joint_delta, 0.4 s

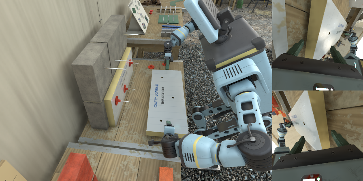R joints -43 104 49 115 -34 43 -5, 405 -248 70, -2 82 -58, 2 -58 -82, 90. L joints -2 95 6 109 -30 55 -15, 386 338 70, 2 -82 -57, 2 -57 82, 90. Torso joints 283. Base. Camera 436 932 862, 14 -75 -65, -99 -16 -4

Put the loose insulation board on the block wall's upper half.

R480525499505507465493500 L403545550510556446451500 T499 B500500500
